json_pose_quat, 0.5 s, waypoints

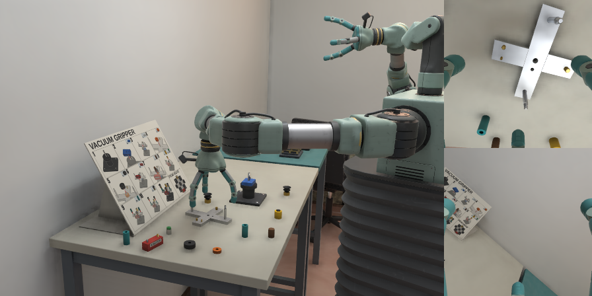R 424 -217 561, 82 57 -7, 58 -81 12, 142, tips 0 -82 147, 71 41 147, -71 41 147. L 541 308 84, -1 0 -100, 81 -58 -1, 127, tips 0 72 147, 62 -35 147, -62 -36 147. Base. Camera -241 1242 538, 60 -76 -24, -78 -62 1
{"right": {"position": [0.424, -0.217, 0.561], "rotation": [0.165, -0.683, -0.263, -0.661], "gripper": 0.142, "thumb": [0.000, -0.082, 0.147], "index": [0.071, 0.041, 0.147], "middle": [-0.071, 0.041, 0.147]}, "left": {"position": [0.541, 0.308, 0.084], "rotation": [0.002, -0.890, -0.457, 0.002], "gripper": 0.127, "thumb": [0.000, 0.072, 0.147], "index": [0.062, -0.035, 0.147], "middle": [-0.062, -0.036, 0.147]}, "base": [0.000, 0.000, 0.000]}

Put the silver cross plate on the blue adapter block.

{"right": {"rotation": [0.165, -0.682, -0.263, -0.662]}, "left": {"position": [0.541, 0.307, 0.014], "rotation": [-0.001, -0.890, -0.457, 0.002], "gripper": 0.128, "index": [0.063, -0.036, 0.147]}}
